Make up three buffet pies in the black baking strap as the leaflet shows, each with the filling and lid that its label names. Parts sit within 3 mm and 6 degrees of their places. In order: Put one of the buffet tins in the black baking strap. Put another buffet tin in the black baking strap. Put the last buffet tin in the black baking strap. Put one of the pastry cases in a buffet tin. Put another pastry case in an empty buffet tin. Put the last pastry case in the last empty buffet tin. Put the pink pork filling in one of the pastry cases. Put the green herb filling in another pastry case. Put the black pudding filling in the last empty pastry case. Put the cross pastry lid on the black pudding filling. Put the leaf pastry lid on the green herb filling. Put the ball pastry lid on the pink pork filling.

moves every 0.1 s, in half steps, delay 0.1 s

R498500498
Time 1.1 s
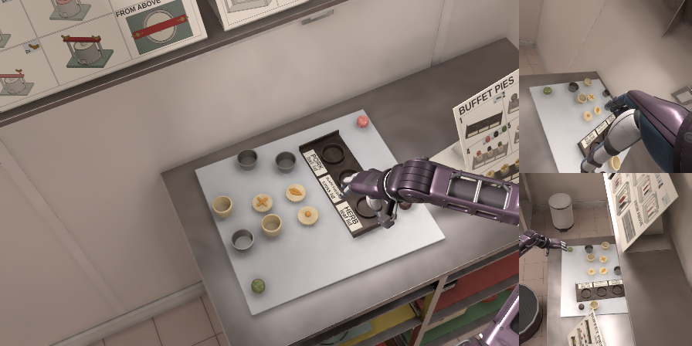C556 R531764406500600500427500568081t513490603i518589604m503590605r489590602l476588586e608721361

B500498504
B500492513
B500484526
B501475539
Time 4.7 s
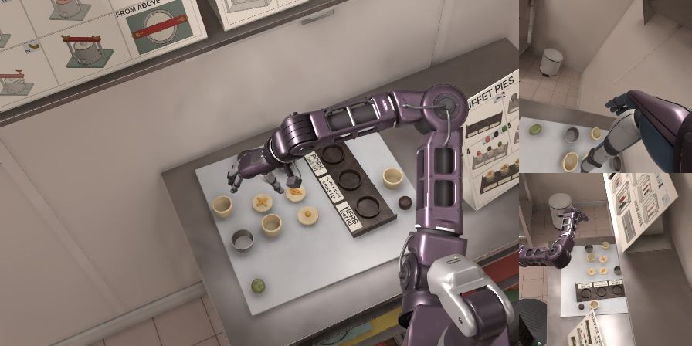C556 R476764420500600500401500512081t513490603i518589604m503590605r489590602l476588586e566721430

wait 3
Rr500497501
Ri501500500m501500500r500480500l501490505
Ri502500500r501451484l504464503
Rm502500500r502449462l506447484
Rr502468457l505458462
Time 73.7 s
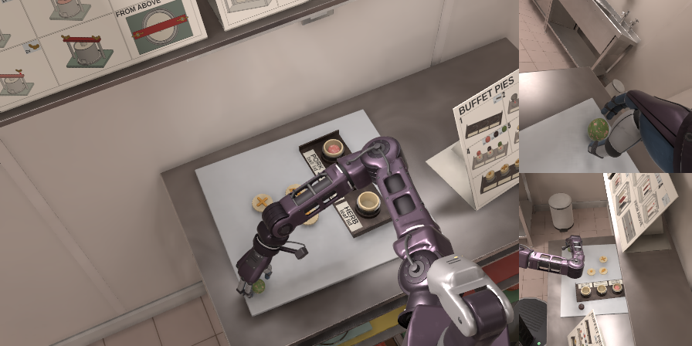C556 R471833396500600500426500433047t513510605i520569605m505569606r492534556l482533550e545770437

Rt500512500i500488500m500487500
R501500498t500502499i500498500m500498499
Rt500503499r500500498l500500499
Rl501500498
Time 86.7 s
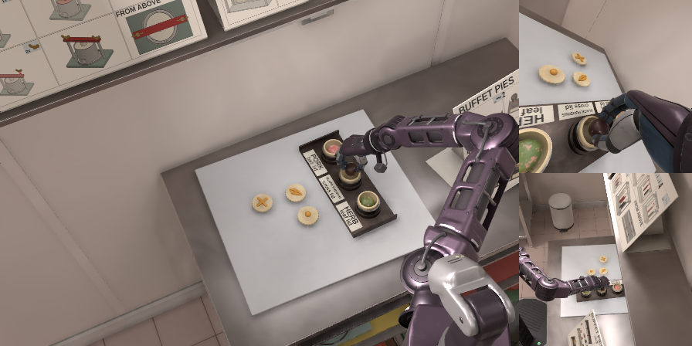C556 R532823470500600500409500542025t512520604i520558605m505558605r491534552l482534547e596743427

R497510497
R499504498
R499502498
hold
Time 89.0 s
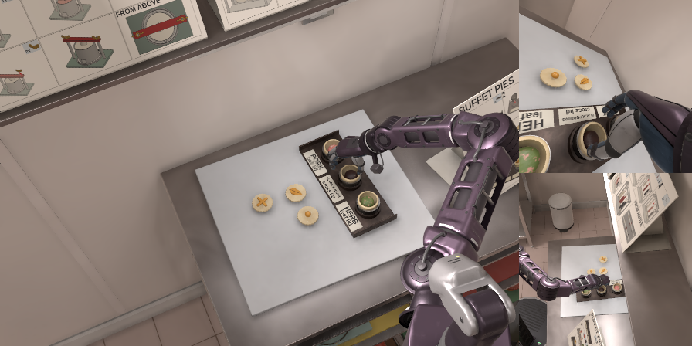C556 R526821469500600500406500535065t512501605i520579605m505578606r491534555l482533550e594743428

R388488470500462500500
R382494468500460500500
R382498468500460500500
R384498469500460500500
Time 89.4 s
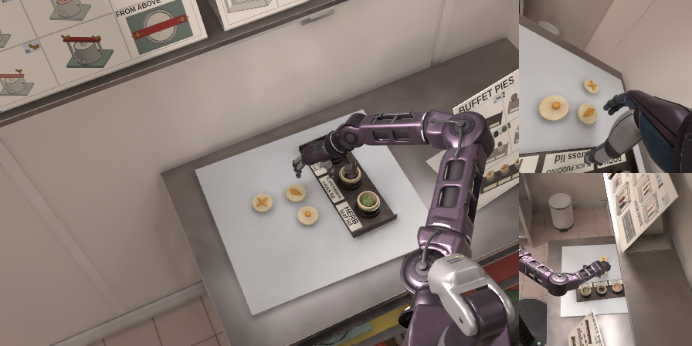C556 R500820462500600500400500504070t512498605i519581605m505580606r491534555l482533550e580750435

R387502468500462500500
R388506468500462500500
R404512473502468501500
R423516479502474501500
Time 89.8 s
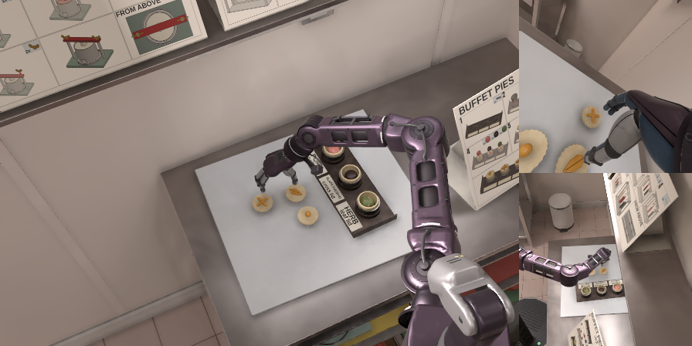C556 R478822457500600500402500479070t512498605i519581605m505580606r491534555l482533550e561758439

R452518485500482500500
R476518491
R491512495501498502500
hold
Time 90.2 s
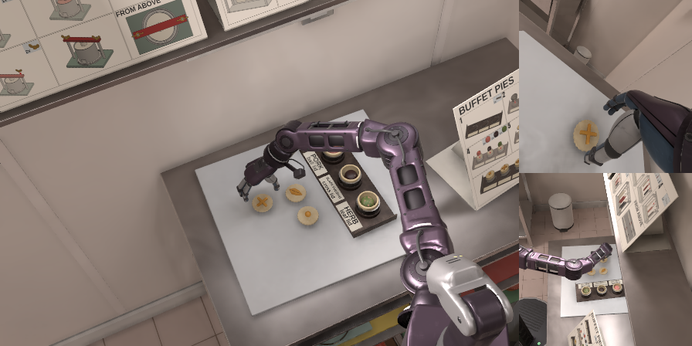C556 R473825455500600500404500473070t512498605i519581605m505580606r491534555l482533550e553761439

hold
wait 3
R502498499
hold
hold
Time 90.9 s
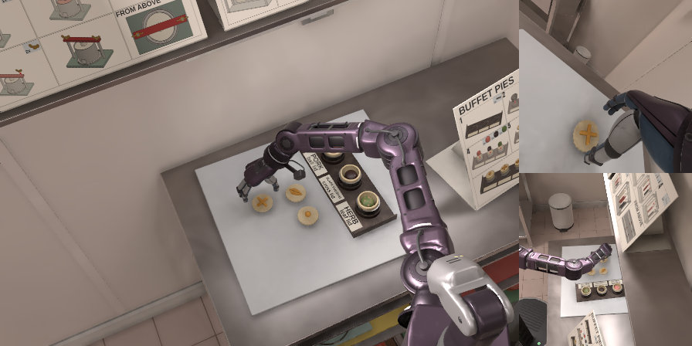C556 R473825456500600500404500473070t512498605i519581605m505580606r491534555l482533550e553761439

hold
R501518498
R501536498
R499546496
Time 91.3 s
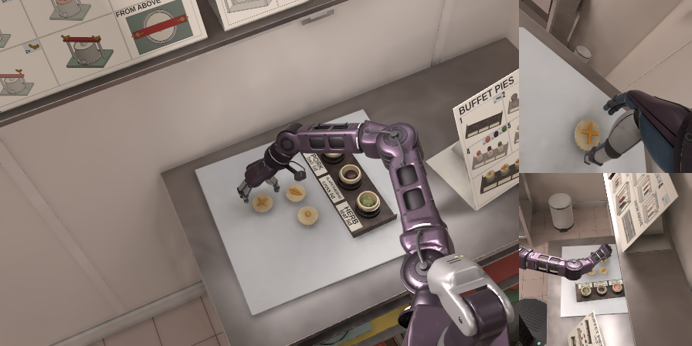C556 R473828456500600500404500473070t512498605i519581605m505580606r491534555l482533550e552762439

R499544496
R499532498
R501520498
hold
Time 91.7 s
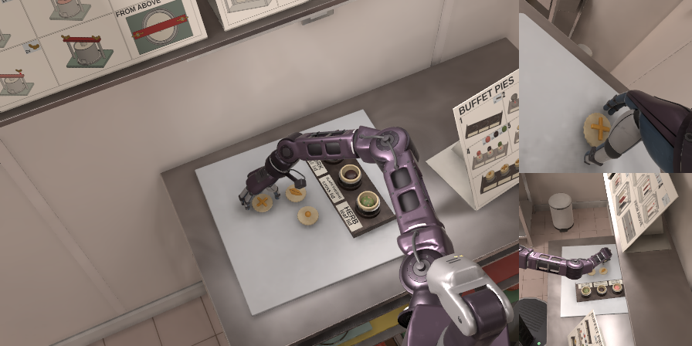C556 R473836455500600500404500473070t512498605i519581605m505580606r491534555l482533550e550764438

R501502498
hold
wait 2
Rt500512500i500487500m500489500
R499500498
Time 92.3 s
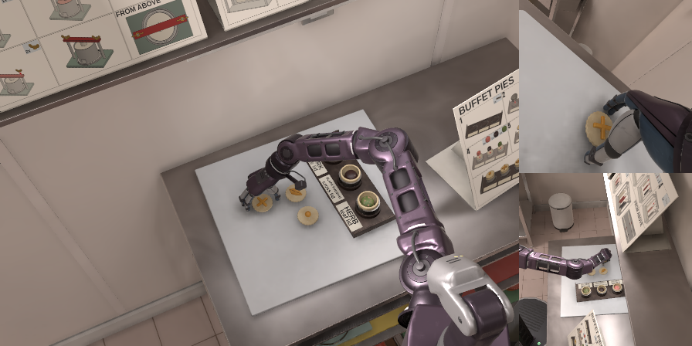C556 R473836455500600500404500473065t512500605i519578605m505578606r491534555l482533550e550765438

Rt500511500i500488500m500489500
Ri500492500m500488499
Rt500503500i500498500m500499499
R501496496t501506500r500500498l500500498
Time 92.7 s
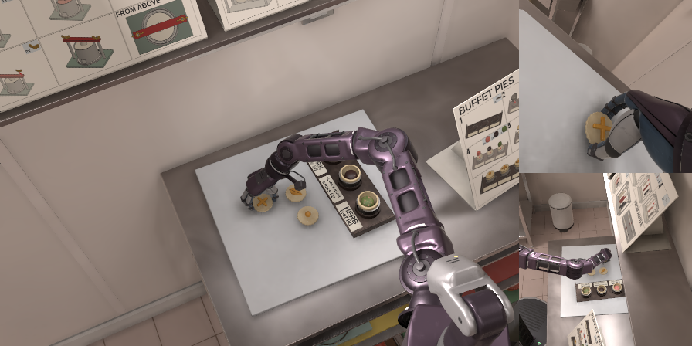C556 R473836455500600500404500473050t512506605i520568605m505568605r491534555l482533550e550765438

R503486497
R506468500t501508500i500497500m500498500r500500498
R518440503500502500500t500506500r500500498l501500498
R538420507500504500500i500495500m500496500r500500498
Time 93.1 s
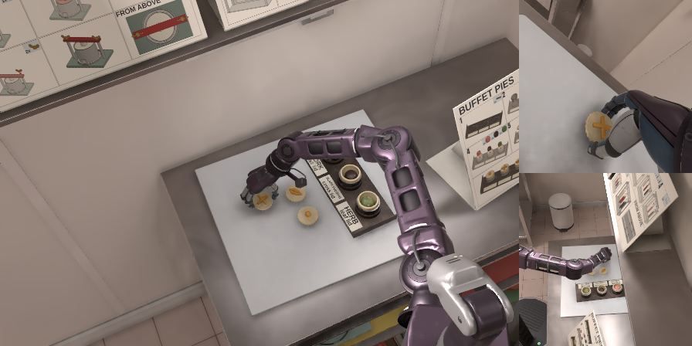C556 R475830456500600500404500474048t513509605i520569605m505570605r491534553l482533548e553762439

R567422514500510500500r500500498
R590440519500512500500
R606462524498514499500r500501498l500501499
R611480527498516499500e591474482
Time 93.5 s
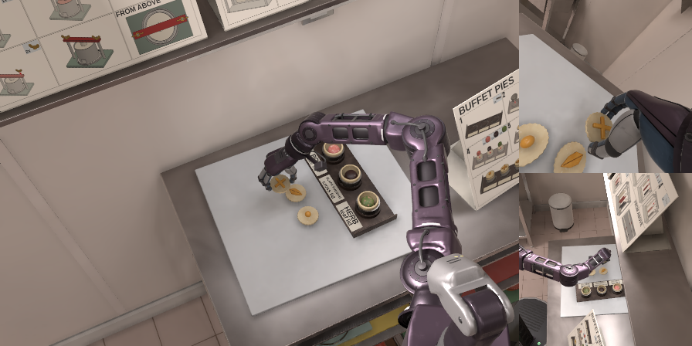C556 R495817461500600500401500483047t512509605i520568605m505568605r492534550l482533546e571754438

R615494529499516498500e584482478
R615500527501516498500e579482474
R613502526501516498500t501506500l500501499
R605502526500516500500
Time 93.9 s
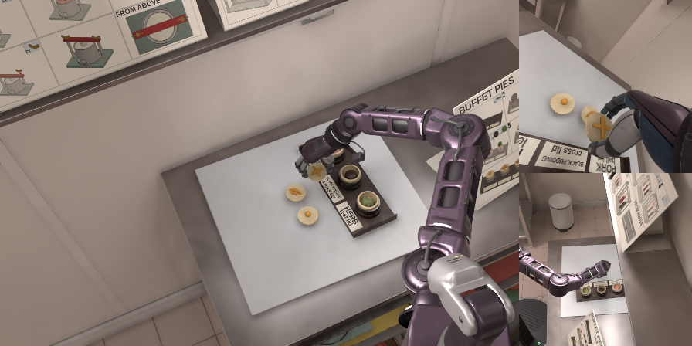C556 R518817467500600501400500495046t513509605i520568605m505568605r492535550l482534545e588749432

R590506521498514499500
R571510515498510499500
R545512510500506500500
R524512505501504498500
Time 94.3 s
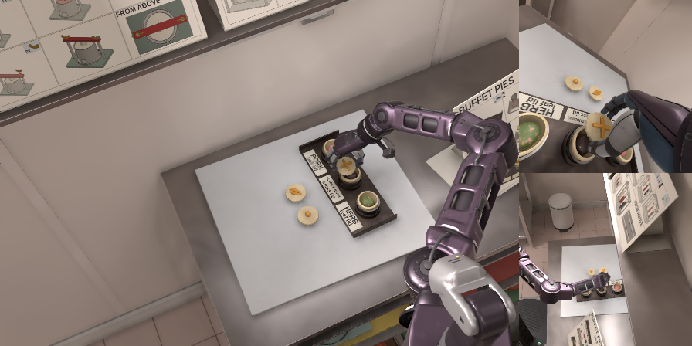C556 R531819470499600500400499501046t513510605i520568605m505568605r492535550l482535545e597750428

R508506502
R500502500
hold
Rt500505499i499496499
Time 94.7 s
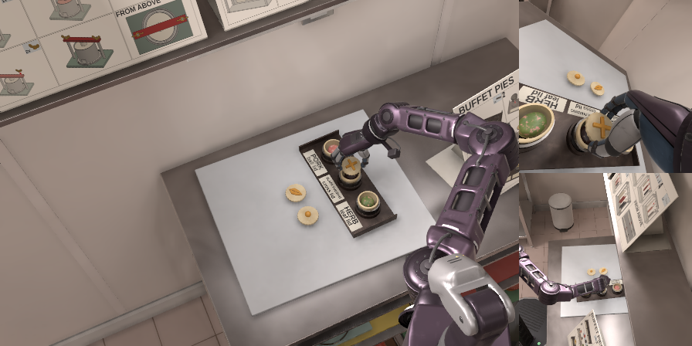C556 R532820470500600500400500502046t513510605i520568605m505568605r492535550l482535545e597750427

hold
hold
hold
hold
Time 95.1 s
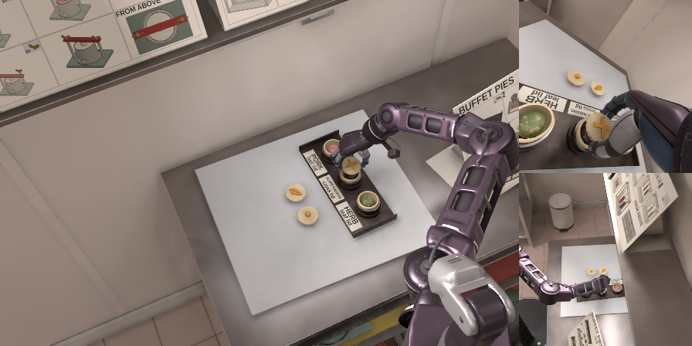C556 R532820470500600500400500502045t513510604i519567605m505568605r492535550l482535545e597750427

R495498496
hold
Rt500506500i500496500m500497500
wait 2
R499512498
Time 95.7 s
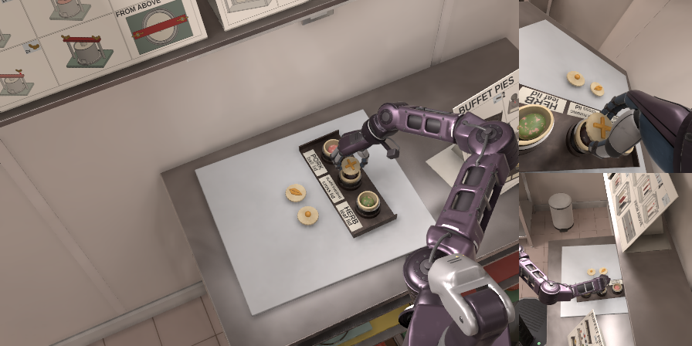C556 R532820470500600500400500502044t512510605i520566605m505567606r492535550l482535545e597750428

R499522498
R498528499
R498526499
R499520498
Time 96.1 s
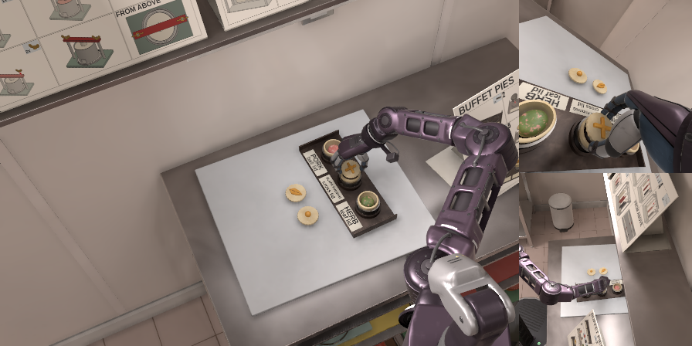C556 R532825470500600500400500502044t512510605i520566605m505567606r492535550l482535545e596752428

R497514497
R496506499
R496504501
R496502501
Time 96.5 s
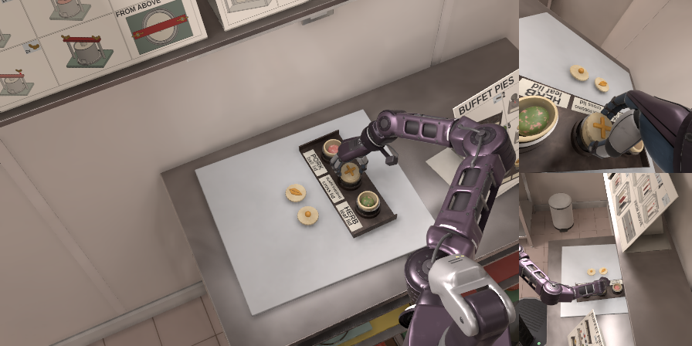C556 R531827471500600500400500502044t512510605i520566605m505567605r492535550l482535545e595753429

hold
R499500498
R501498496
hold
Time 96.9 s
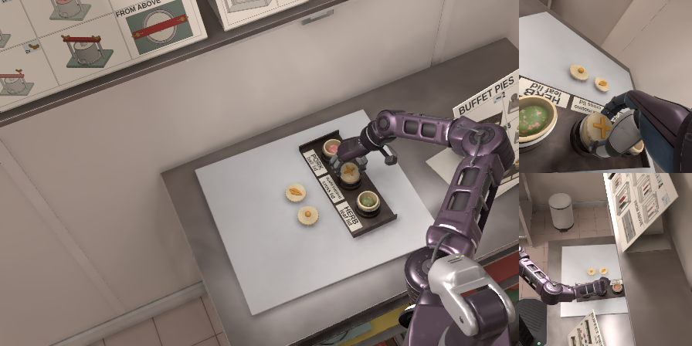C556 R531827471500600500400500502044t512510605i520566605m505567605r492535550l482535545e595753429

hold
hold
R499500498t500505500i500497500
R499502498t500502500i500499500m500499500
Rt500499500i500501500m500501500
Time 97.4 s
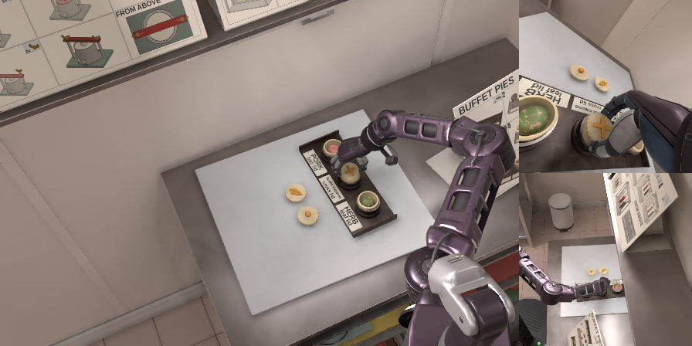C556 R532827470500600500400500502044t512510605i520566605m505567606r492535550l482535545e595753429

Rt500497500i500503500m500504500
Rt500495500i500505500m500506500
R497496497t500487500i500514500m500515500r500500502l500500501
R497482497t501489500i500511500m500511500r500500503l500500502
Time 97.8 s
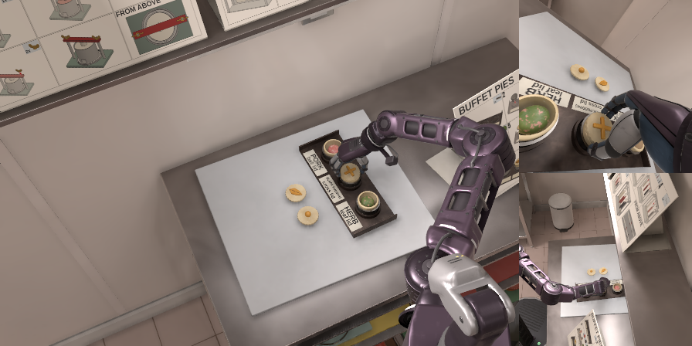C556 R531827470500600500400500502058t512504605i520573605m506574606r492535550l482535545e595753429

R491470495500496500500t501494500r500500503l500499504
R460472488500484500500m500501500r500500503
R426482482500470500500t500501500
R406492478500462500500m500499500l501499502
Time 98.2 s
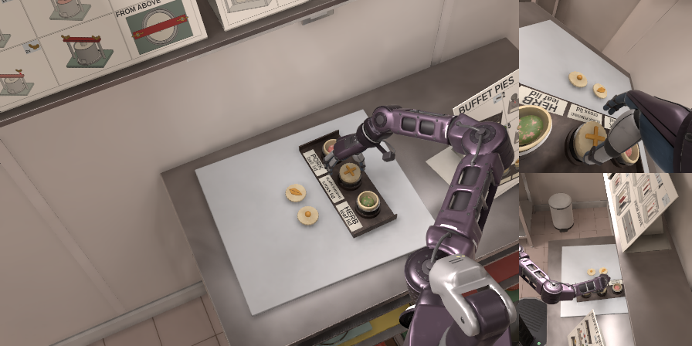C556 R524822469500600500400500491071t513498605i520580605m506581606r492535554l482534549e591753431

R401498476500460500500r500500501l500500501
R401500474500460500500l500500501
R407500476500460500500r500499501
R421500478502466501500
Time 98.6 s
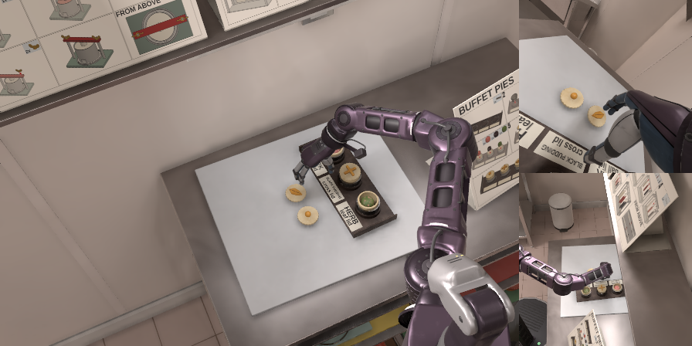C556 R505822464500600500407500463070t513498605i520580605m506580606r492534555l482533550e574756437

R436504483502474501500
R462512488500484500500
R483516493
R497512497500498500500
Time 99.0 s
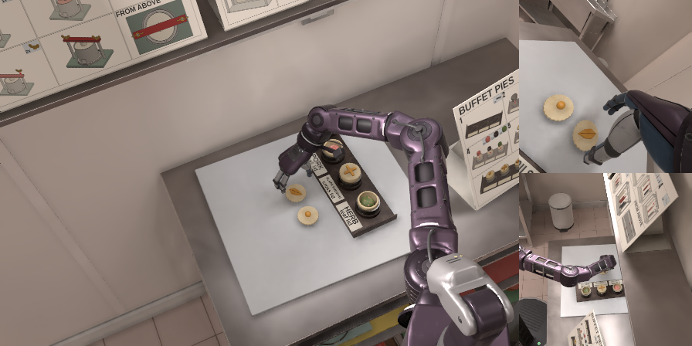C556 R495824462500600500413500451070t513498605i520580605m506580606r492534555l482533550e565758439

hold
hold
hold
R501516496
R501536496
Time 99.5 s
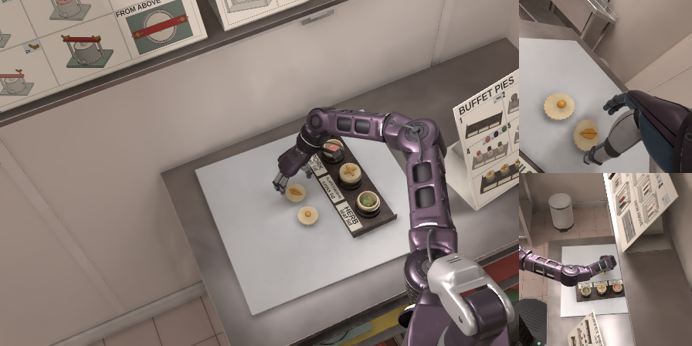C556 R495825462500600500413500451070t513498605i520580605m506580606r492534555l482533550e564758439

R501546498
R499542498
R499532498
R501522498
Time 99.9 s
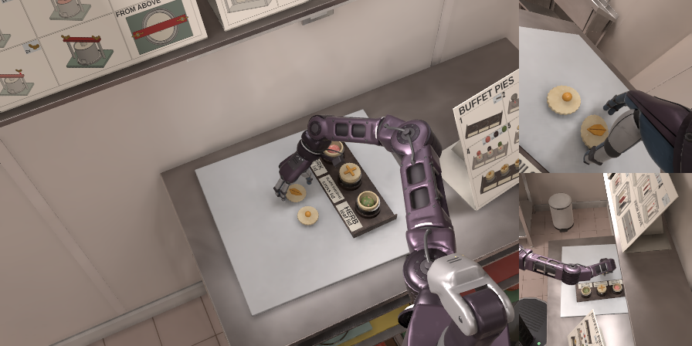C556 R495834462500600500413500451070t513498605i520580605m506580606r492534555l482533550e560760439

R501510498
hold
hold
hold
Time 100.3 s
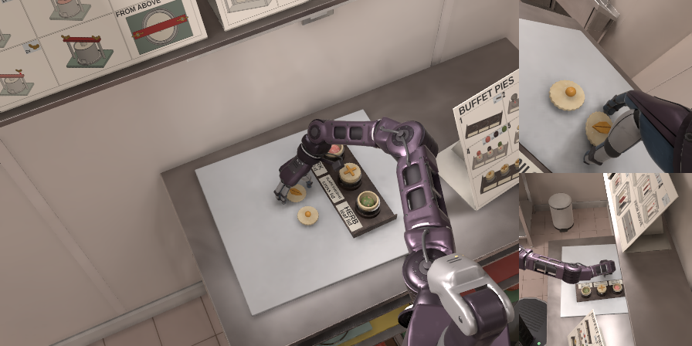C556 R496836462500600500413500451070t513498605i520580605m506580606r492534555l482533550e559760439

hold
hold
R501498496
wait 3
Rt500511500i500487500m500489500
R501500498
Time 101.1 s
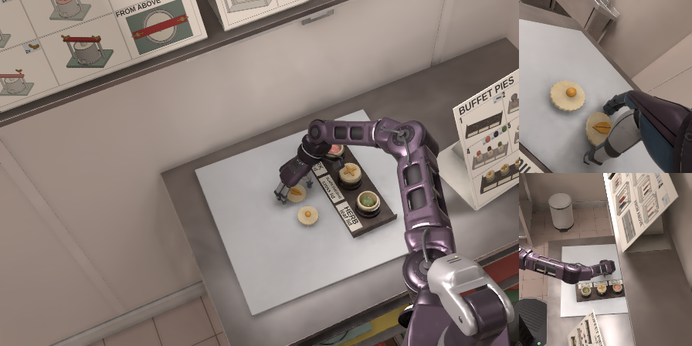C556 R496836462500600500413500451065t513500605i520577605m506578606r492534555l482533550e560760439

Rt500510500i500488500m500489500
Rt500509500i500490500m500488500
Rt500501500i500499500m500499499
R499496498t500505500i500499500m500500499r500500498l501500498
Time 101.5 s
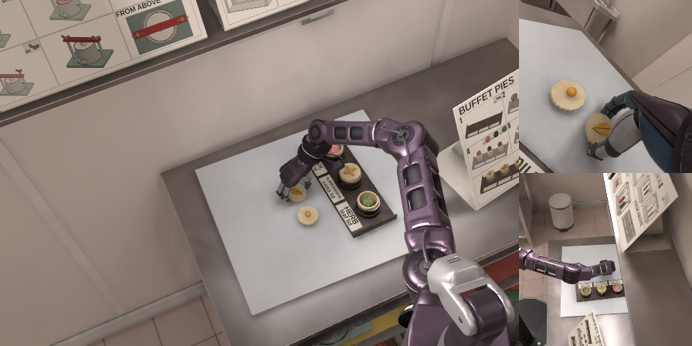C556 R496836462500600500413500451049t513506605i520567606m506568606r492534555l482533550e560760439

R501480498
R506458495500502500500t500507500i499497500m500498500r500500497
R524432491502510501500m500496500l500500498
R546418485500520500500r500500498
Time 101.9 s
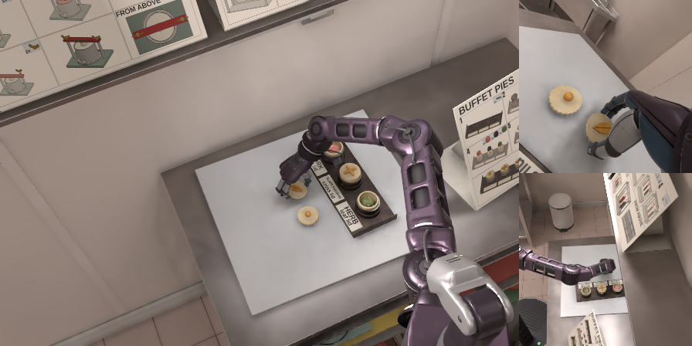C556 R499826461500600501411500455048t513508605i520568606m506569606r492534552l482533547e566758438

R572426478500528500500r500500498l500500498
R590446471500536500500r500501498
R600470468500540500500
R600486468498540501500
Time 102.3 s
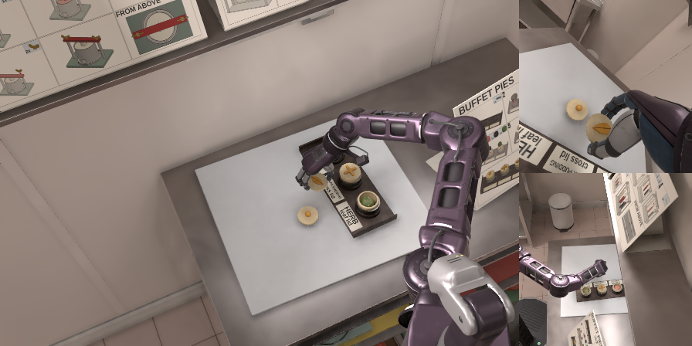C556 R515817456500600501403500476047t513508605i519567606m506568606r492534550l482533546e590750431

R599498470498540501500
R594502472498540499500
R583506475500534500500i500497499r500501499l500501499
R565508478500528500500
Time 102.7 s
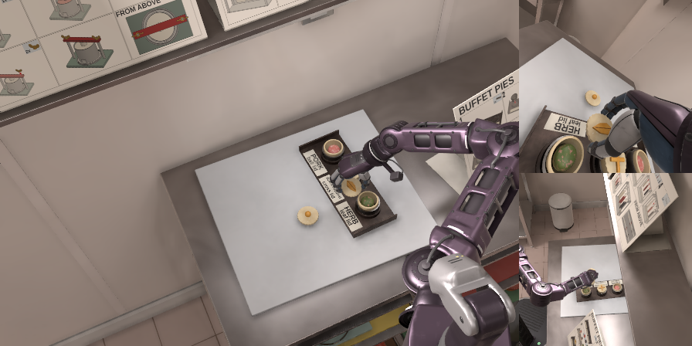C556 R534817451499600500400499503046t513508605i519567605m506568606r492535550l482534546e606743419

R546512485499520498500
R528512490499512498500
R512508495
hold
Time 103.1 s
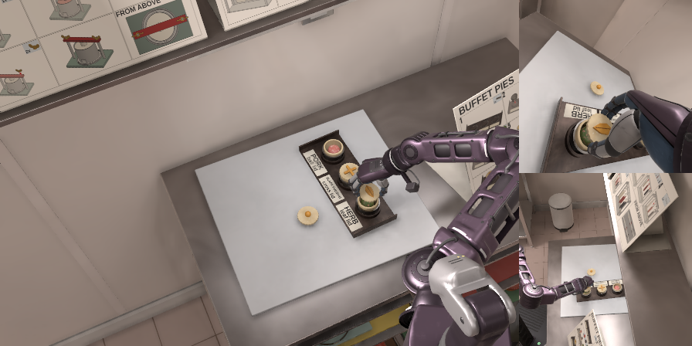C556 R542819449500600500401500513046t513509605i520566605m506568606r492535549l482534545e611740415

hold
R497500497500500500500t501506499i500497500m499497499
hold
hold
